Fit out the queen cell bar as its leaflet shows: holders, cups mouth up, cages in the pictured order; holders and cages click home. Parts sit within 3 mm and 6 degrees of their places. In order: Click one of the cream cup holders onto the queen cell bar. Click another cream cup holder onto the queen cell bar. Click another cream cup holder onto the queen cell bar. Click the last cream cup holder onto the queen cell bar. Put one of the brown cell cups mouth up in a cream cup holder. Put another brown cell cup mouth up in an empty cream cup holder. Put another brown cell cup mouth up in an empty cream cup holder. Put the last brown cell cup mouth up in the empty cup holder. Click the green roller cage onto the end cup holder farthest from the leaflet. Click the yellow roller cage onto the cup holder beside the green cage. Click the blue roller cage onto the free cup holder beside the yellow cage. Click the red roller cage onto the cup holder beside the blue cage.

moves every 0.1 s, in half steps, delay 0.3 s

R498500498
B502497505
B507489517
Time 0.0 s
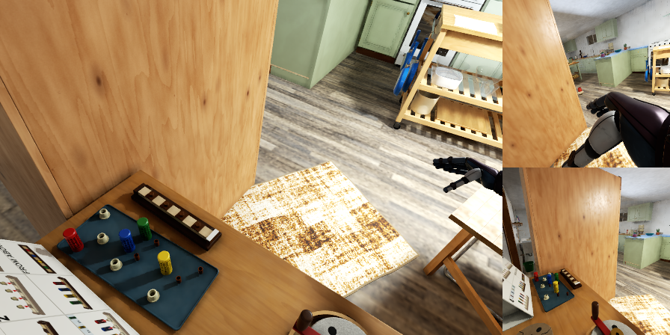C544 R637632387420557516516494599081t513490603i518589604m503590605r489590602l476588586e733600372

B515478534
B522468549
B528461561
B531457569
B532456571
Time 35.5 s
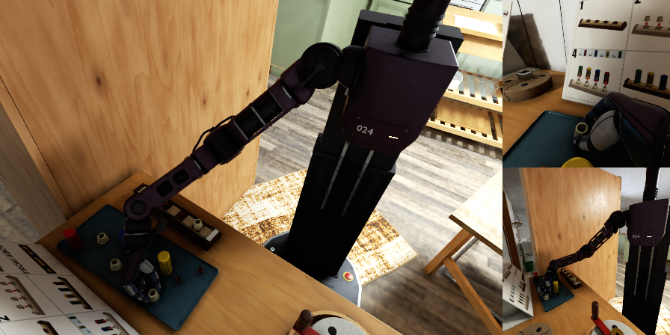C544 R455679323553577463443500418010t512523605i513553606m505537562r492534556l482533550e492628401

R504430520500510500500
R508420539500512500500m500500497r500500498l501500498
R512420559500512500500i502489496r500500498
R516432579500512500500m500500497r500500498l500500498
R518448593500512498500
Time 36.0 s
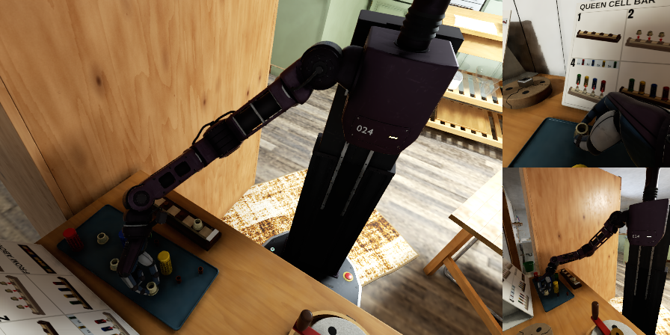C544 R455671325551577462440500420008t512524604i513552605m505537559r492534553l483533548e491628409

R519470603500512498500t502512497m500500498r500500498l500500498
R520484609500512498500
R522502608500514498500m500500498r500500498l500501498
R519512607500514500500
R519526605500512500500
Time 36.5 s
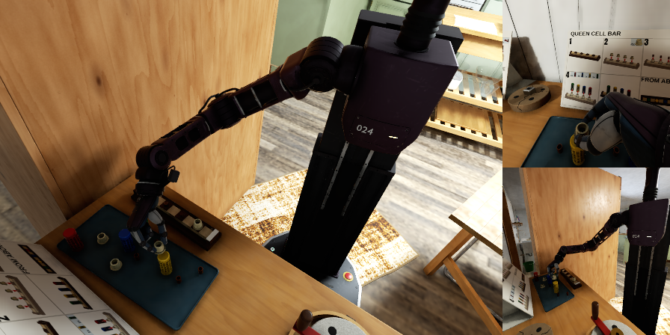C544 R458656344547577456432500427008t512524604i514552605m505537556r492533550l482533545e493623435

R517536599500512500500m500501498r500501499l500501499
R515546581500512498500
R510546559500510500500
R508540533
R503528514502502500500t502512497r500501499
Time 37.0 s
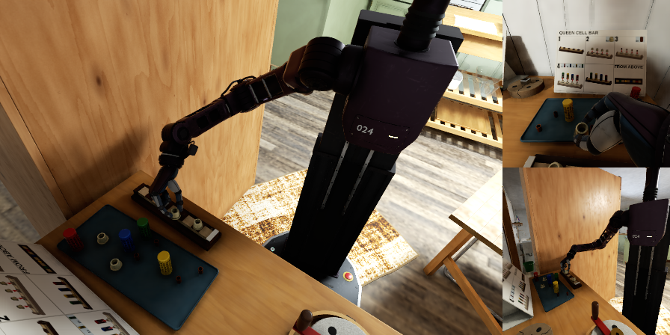C544 R462660370542577451424500435008t512524604i514552605m505537554r492534548l482534543e508623455

R502516502
hold
hold
hold
hold
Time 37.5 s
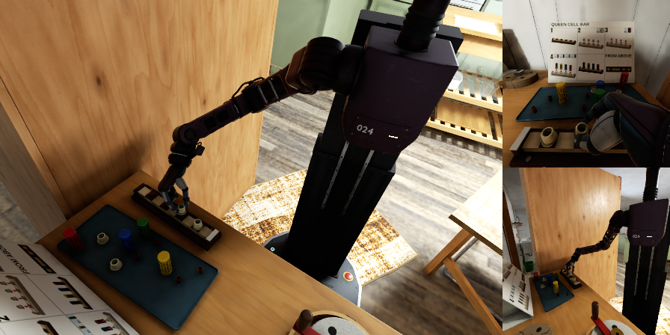C544 R464668379540577449421500439009t513524604i514552605m505538552r492535547l482535543e515625457

hold
hold
R500500496
hold
hold
R502500498500502500500
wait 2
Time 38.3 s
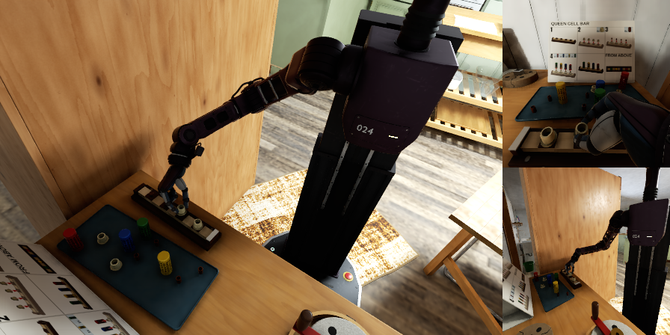C544 R464668378540577450421501439009t513524604i514552605m505538552r492535547l482535543e515625457

R502504496
R502510496
R500514496
R502514498
R502514498
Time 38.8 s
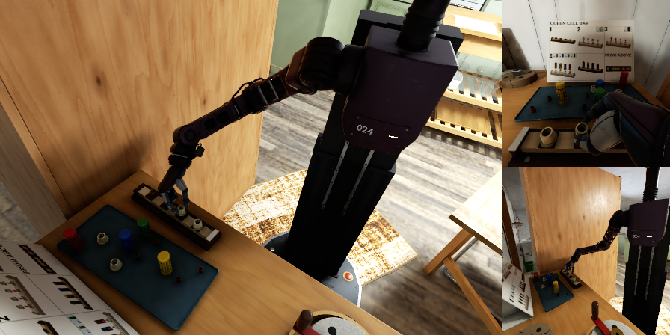C544 R464669378539577449420500439009t513524604i514552605m505538552r492535547l482535543e515625457

R502514498
R502512498t503512497i501489497r499501500
R502510500
R502508498
hold
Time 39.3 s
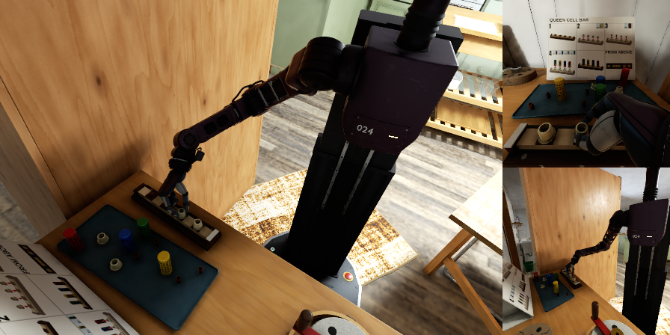C544 R463672378539576449420500439009t514524604i514551605m505538552r492535547l482535543e516627455

hold
Rt499511497
hold
R502500498
R502496498
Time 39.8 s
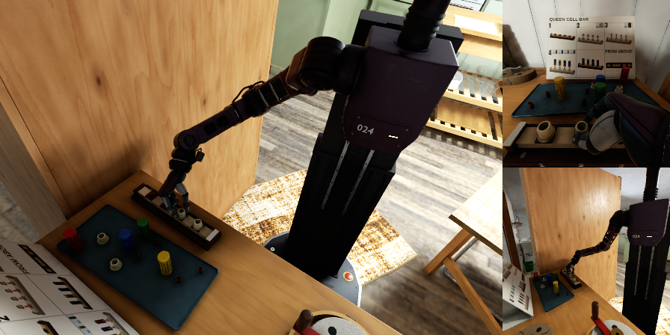C544 R463673378539576449420500439009t515524604i513552605m506538552r491536547l482535543e516627455

R502494498
R502494498
Rt500509498i501490497
Rt500505499i501493498m500500501
Rr500500501l500500501
Rt501506499m500500502
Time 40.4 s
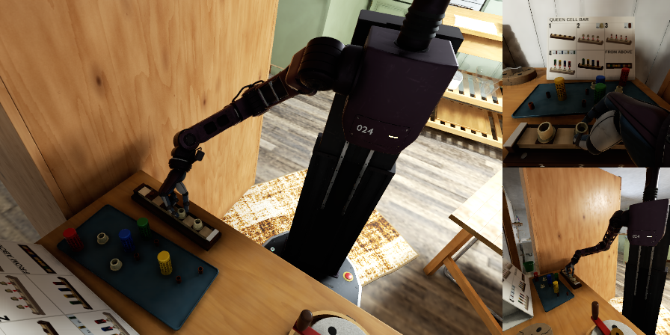C544 R464672378539577449420501439009t513524604i513552606m506538552r491536547l482535543e516627456

hold
Rt501505499i501495499
R502500498t500502500i500498500m500500499
R502502498t500499500i500501500
Rt500497500i500503500
R502502498t500495500i500505500
Rt500483499i500518499m500500502r500498502l501499502
Rt500487500i500516500m500498506r500498503l500499502
R500488496502500502500m500498506r500499502l501498503
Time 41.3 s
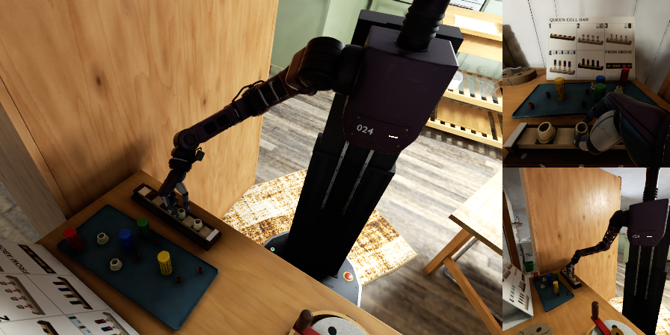C544 R464672378539577449420500439012t513522605i513554606m506538553r491536548l481535544e516627456

R497476494505502506500i500503500m500499506r500500502l501498503
R488458483509506507500m500501504
R477446470513510511500r500500502
R456444448517512512500m500501502l500500501
R442454432520514514500r500500502
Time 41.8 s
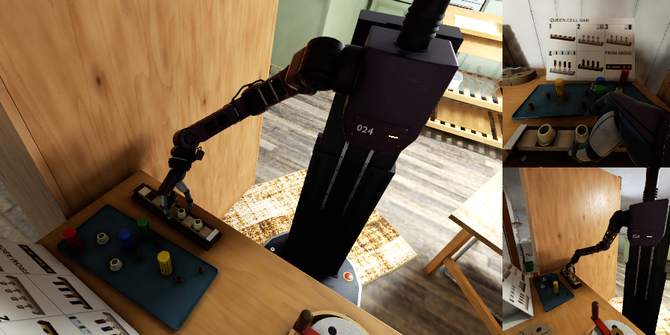C544 R463671378538578450420500440033t513508605i513571606m506536559r491534551l482533547e515626456

R431470421522516514500l500500501
R427484419522516514500r500500502
R425498420524516514500l500501501
R427510419524516514500
R431524421524516514500r500500501
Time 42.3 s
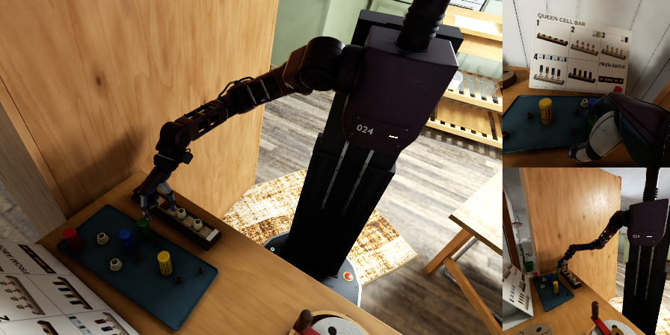C544 R452660366525587459414500448034t513508605i513570606m506537562r491534554l482532549e502622449

R436538426523516512500
R452548443521514510500
R467552457517512508500
R485544475513508507500
R497532490508504503500
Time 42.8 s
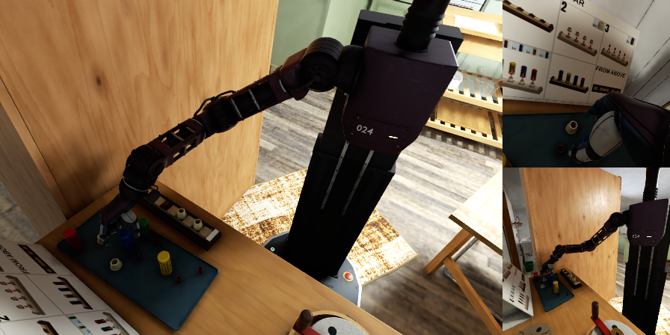C544 R433664347511596474408500460034t513508605i513570606m506537562r491534555l482533550e489623424

R504518498
R504508500
hold
hold
hold
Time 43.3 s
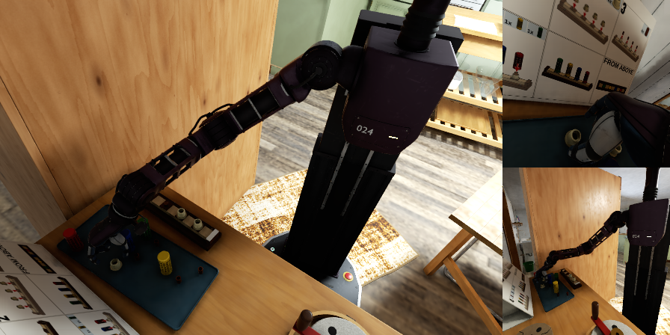C544 R428673342506598484406500466034t513508605i513570606m506537562r491534555l482533550e489625411

hold
hold
R504500502
R504500504
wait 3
R502502500t500504500i500496500
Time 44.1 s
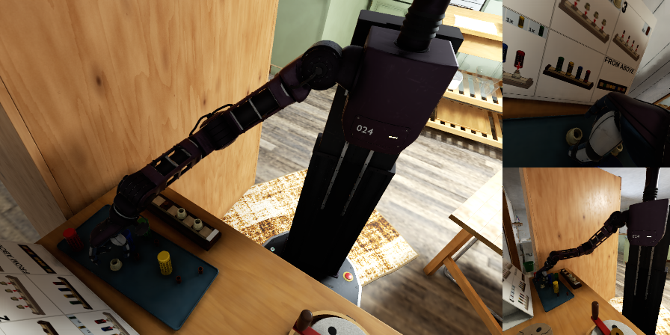C544 R428673342506598484406500466034t513508605i513570606m506537562r491534555l482533550e489625411

R502508500
R502518500t500504500i500496500
R502526502500500502500t500504500i500495500
R502522502t500504500i500495500
R502516500t500504500i500494500
Rt500504500i500494500
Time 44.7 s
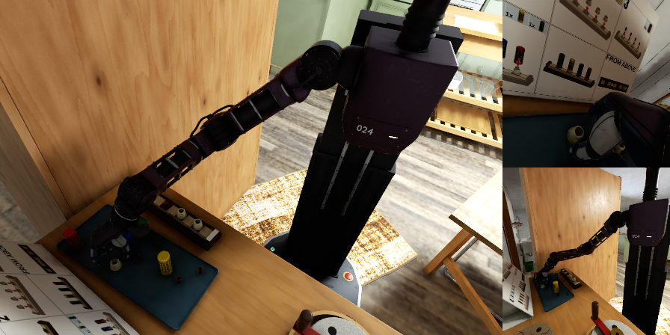C544 R428676342506598484406500466028t513511605i513566606m506537562r491534555l482533550e489626411

R502502500t500504500i500494500
Rt500504500i500494500
Rt499505500i500493500
Rt499505500i500493500
Rt499505500i500493500
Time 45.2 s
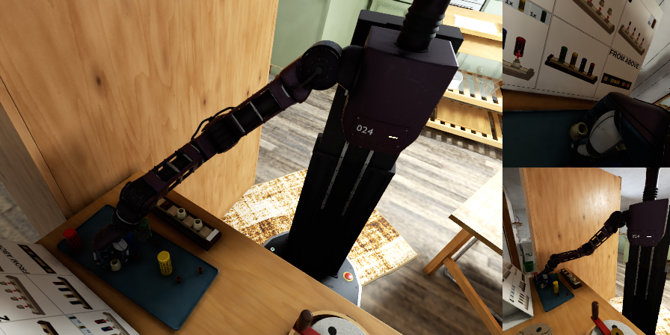C544 R428679342506598484406500466018t513517605i513558606m506537562r491534555l482533550e490627410

Rt500506500i501493500
R502496500t501504499i501495498
R502486500t501508497i502491496m500500498r500500498l501500499
R504470502500498500500t501512496i502488495m500500497l501500498
R507440505500496500500r500500497
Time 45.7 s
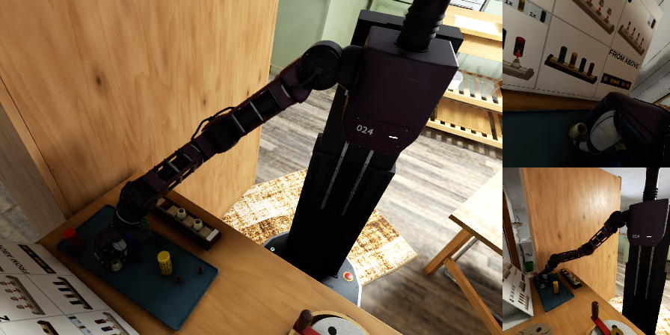C544 R428679342505598484406500466010t512521605i513551607m506537562r491534555l482533550e490627410

R510416515500492500500t501513497m500500497l501500498
R517404530500492500500i502488496r500500498l501500498
R527408547500490500500m500500497r500500498
R537430568500490498500r500500498l500500498
R547456585500490498500m500500497r500500498l500500498
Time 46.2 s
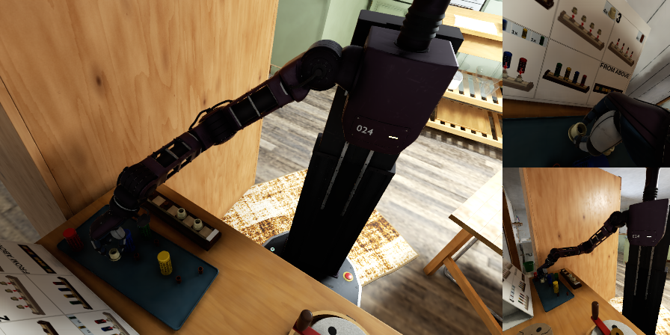C544 R429666344506599484407499463009t512522604i513550605m506537559r491534553l483533547e488624415

R555488599500490498500
R557510602502490500500m500500498r500500498l500501498
R555532603502490500500m500500498r500501498
R553544597502490500500
R545550584500490498500
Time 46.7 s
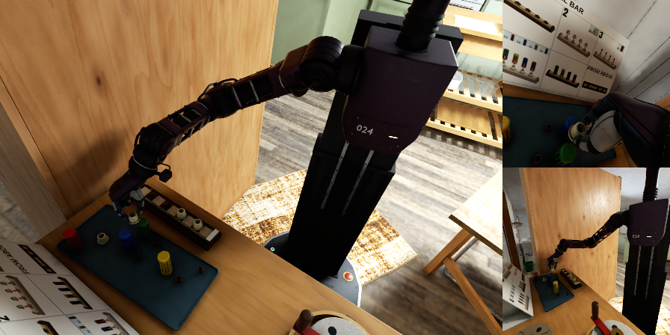C544 R439655363507598484410499456009t512523604i514550606m506537555r492534550l482533545e490618437

R537550568500492498500
R525540546500494500500t502512497m500501499r500501499l500501499
R515528527
R507514509502498500500
hold
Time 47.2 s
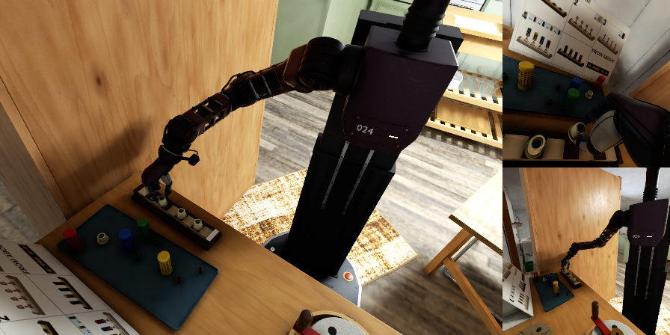C544 R450665384509598485414500449009t512523604i514550606m506537553r492535548l482534543e506619456

R502502498
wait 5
R500498496
hold
hold
hold
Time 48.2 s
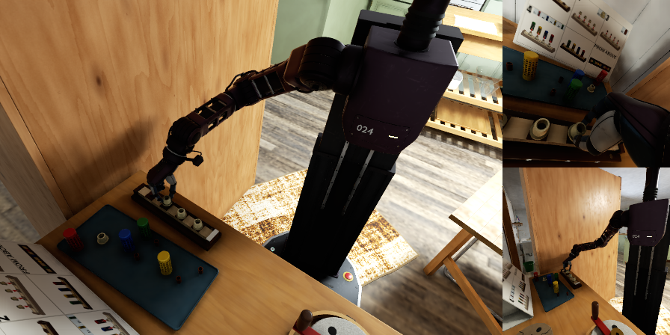C544 R452668387509599485415500448009t513522604i514550606m506538553r492535547l482535543e509619458

R498504500
R496508500
R496512500
R500514498
R502516498
